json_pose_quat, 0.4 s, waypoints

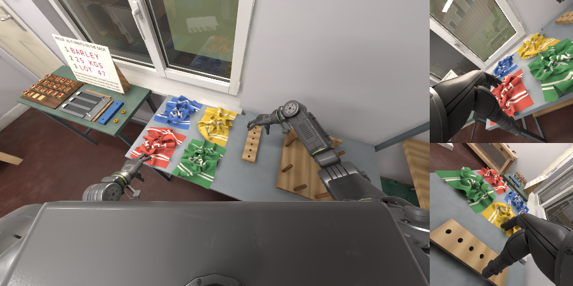R 520 -223 139, 0 0 -100, 31 95 0, 81, tips 12 -11 103, 20 87 105, 5 90 105, -8 33 55, -18 33 50. L 307 297 167, 21 -3 -98, -97 13 -21, 81, tips 13 11 103, 20 -89 104, 5 -90 105, -8 -33 56, -18 -33 50. Base. Head 0 62. Camera 116 0 761, 47 0 -88, 0 -100 0
{"right": {"position": [0.520, -0.223, 0.139], "rotation": [0.001, -0.156, -0.988, 0.000], "gripper": 0.081, "thumb": [0.012, -0.011, 0.103], "index": [0.020, 0.087, 0.105], "middle": [0.005, 0.090, 0.105], "ring": [-0.008, 0.033, 0.055], "little": [-0.018, 0.033, 0.050]}, "left": {"position": [0.307, 0.297, 0.167], "rotation": [0.069, -0.653, 0.750, -0.079], "gripper": 0.081, "thumb": [0.013, 0.011, 0.103], "index": [0.020, -0.089, 0.104], "middle": [0.005, -0.090, 0.105], "ring": [-0.008, -0.033, 0.056], "little": [-0.018, -0.033, 0.050]}, "base": [0.000, 0.000, 0.000], "head": [0.001, 1.081]}

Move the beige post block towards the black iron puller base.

{"right": {"position": [0.519, -0.222, 0.018], "rotation": [-0.002, -0.157, -0.988, -0.001], "thumb": [0.013, -0.010, 0.103], "index": [0.020, 0.089, 0.104], "middle": [0.005, 0.089, 0.105], "ring": [-0.008, 0.033, 0.056]}, "left": {"rotation": [0.070, -0.653, 0.750, -0.079], "thumb": [0.013, 0.010, 0.103], "index": [0.019, -0.089, 0.104], "middle": [0.006, -0.090, 0.105]}}
